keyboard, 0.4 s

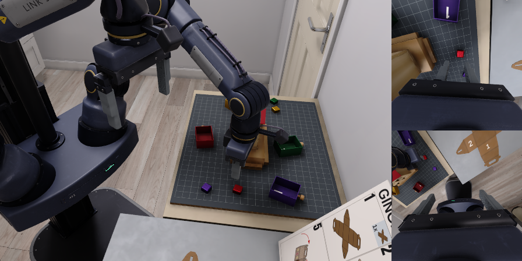R -98 313 426, 0 100 0, -61 0 -80, 110. L 109 609 533, -1 100 1, -43 0 -90, 37. Base. Camera 700, -1 66 75, 100 1 0

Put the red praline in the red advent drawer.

L> f26 s11 q1
